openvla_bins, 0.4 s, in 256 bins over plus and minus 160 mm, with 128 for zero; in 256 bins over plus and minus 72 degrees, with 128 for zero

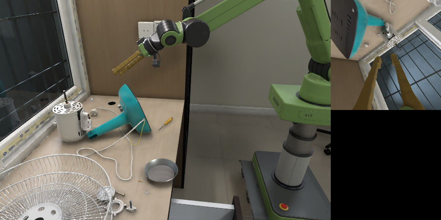R -191 -162 962, -79 49 38, -37 11 -92, 30. Camera 606, 0 -89 -46

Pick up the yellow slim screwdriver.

160 118 139 107 149 128 80
